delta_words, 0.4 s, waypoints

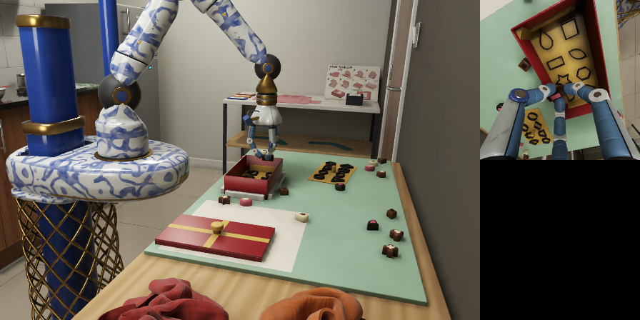R 82 315 1117, 1 100 0, -35 0 94, 16, tips 0 -16 146, 14 7 146, -14 8 146. Base. Camera 424, 1 29 96, 100 -2 0

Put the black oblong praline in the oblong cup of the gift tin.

R left 17 down 16 near 27 cw 7 tipleft 1 close 15t500502499i497498498m504498498 B500500500
